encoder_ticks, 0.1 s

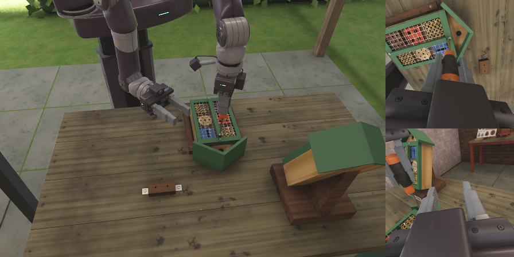R joints -15 41 81 62 0 -91 0, 506 -69 219, 96 26 -5, 26 -97 0, 46. L joints -15 51 20 61 0 48 55, 551 53 233, -1 0 -100, 65 -76 0, 27. Torso joints 872. Base. Camera 1026 -342 763, -60 36 -71, 52 86 0
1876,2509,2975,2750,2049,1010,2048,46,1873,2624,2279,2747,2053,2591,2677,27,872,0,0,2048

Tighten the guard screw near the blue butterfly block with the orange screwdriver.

1876,2509,2975,2750,2049,1010,2048,46,1876,2619,2283,2753,2055,2585,2987,17,872,0,0,2048
